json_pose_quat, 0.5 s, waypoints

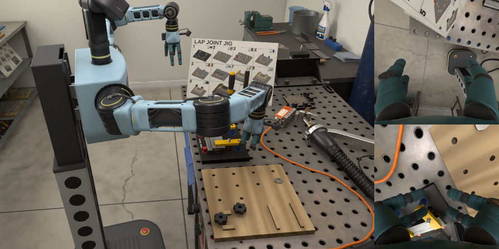R 522 -189 72, -4 4 -100, -64 -77 0, 33, tips 19 -24 109, 19 24 109, -19 24 109, -19 -24 109. L 387 418 207, 0 0 -100, 0 -100 0, 112, tips 19 66 131, 19 -66 131, -19 -66 131, -19 66 131. Base. Camera 47 -1071 777, 22 82 -53, 96 -27 -1
{"right": {"position": [0.522, -0.189, 0.072], "rotation": [0.012, -0.940, 0.339, 0.025], "gripper": 0.033, "thumb": [0.019, -0.024, 0.109], "index": [0.019, 0.024, 0.109], "middle": [-0.019, 0.024, 0.109], "ring": [-0.019, -0.024, 0.109]}, "left": {"position": [0.387, 0.418, 0.207], "rotation": [0.002, 1.000, 0.000, -0.001], "gripper": 0.112, "thumb": [0.019, 0.066, 0.131], "index": [0.019, -0.066, 0.131], "middle": [-0.019, -0.066, 0.131], "ring": [-0.019, 0.066, 0.131]}, "base": [0.000, 0.000, 0.000]}

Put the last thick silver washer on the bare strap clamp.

{"right": {"position": [0.555, -0.311, 0.057], "rotation": [0.014, -0.873, 0.487, 0.026], "middle": [-0.019, 0.023, 0.109], "ring": [-0.019, -0.023, 0.109]}, "left": {"position": [0.387, 0.417, 0.207], "rotation": [0.000, 1.000, 0.000, 0.000]}}
